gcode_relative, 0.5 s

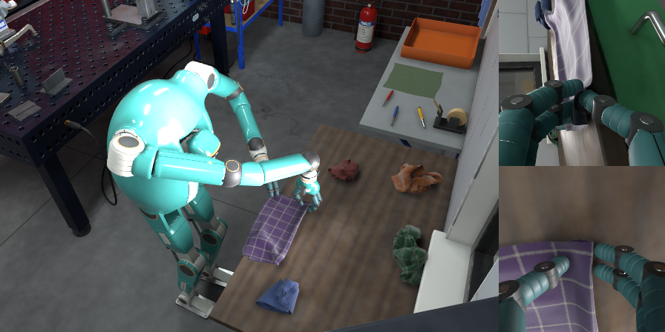R 499 117 798, 1 0 -100, 99 -11 1, 25, tips 0 -22 145, 12 21 147, -12 20 147. L 362 120 795, 64 -70 -31, -21 23 -95, 0, tips 0 6 142, 12 -7 144, -12 -7 144. Base. Camera 806 -933 2078, -33 63 -70, 91 42 -4

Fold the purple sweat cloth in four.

T1 G91 G1 X-2.1 Y-0.2 Z-0.7 A0.0 B0.0 C0.0 S18.2
T1 M100 (thumb) 0.0 1.0 -0.1
T1 M100 (index) 0.0 -1.9 -0.1
T1 M100 (middle) 0.0 -1.5 -0.1
T2 M100 (thumb) 0.0 -3.0 -1.9
T2 M100 (index) 0.0 2.3 -1.0
T2 M100 (middle) 0.0 2.5 -1.1
